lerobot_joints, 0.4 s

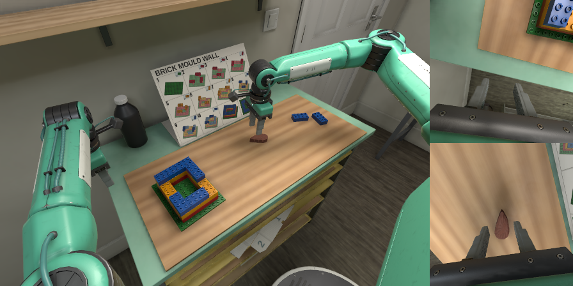R joints 105 45 -104 101 -80 84 -7, 595 -228 82, 0 1 -100, 88 -48 0, 44. L joints 98 25 -96 50 97 -93 -75, 787 257 109, 0 0 -100, -98 18 0, 44. Torso joints 553. Camera 287 315 600, 50 -52 -70, -74 -67 -4
{"right_j1.pos": 105.1, "right_j2.pos": 44.7, "right_j3.pos": -104.5, "right_j4.pos": 101.0, "right_j5.pos": -80.2, "right_j6.pos": 83.8, "right_j7.pos": -6.7, "right_grip.pos": 40, "left_j1.pos": 97.8, "left_j2.pos": 24.6, "left_j3.pos": -95.6, "left_j4.pos": 50.2, "left_j5.pos": 96.8, "left_j6.pos": -92.5, "left_j7.pos": -74.8, "left_grip.pos": 40, "t1.pos": 553.1}

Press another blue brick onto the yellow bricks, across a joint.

{"right_j1.pos": 105.4, "right_j2.pos": 58.4, "right_j3.pos": -105.6, "right_j4.pos": 105.3, "right_j5.pos": -82.7, "right_j6.pos": 85.3, "right_j7.pos": -9.7, "right_grip.pos": 40, "left_j1.pos": 97.7, "left_j2.pos": 24.5, "left_j3.pos": -95.6, "left_j4.pos": 50.1, "left_j5.pos": 96.8, "left_j6.pos": -92.5, "left_j7.pos": -74.8, "left_grip.pos": 40, "t1.pos": 553.5}
